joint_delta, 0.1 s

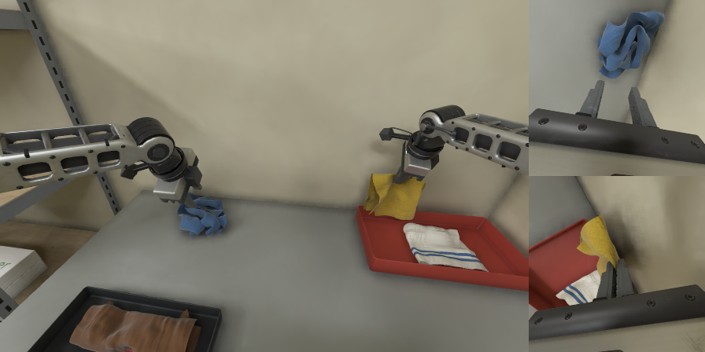R joints 91 49 -95 55 -97 65 -54, 631 -444 171, 39 -11 -91, 80 -45 40, 4. L joints 96 32 -101 86 77 -62 -46, 595 120 181, 45 -12 -88, 85 -22 47, 39. Torso joints 417. Base. Head -6 32. Camera 129 -9 513, 85 -8 -52, -10 -100 0

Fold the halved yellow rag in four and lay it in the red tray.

R500500500501500500500499 B500500500
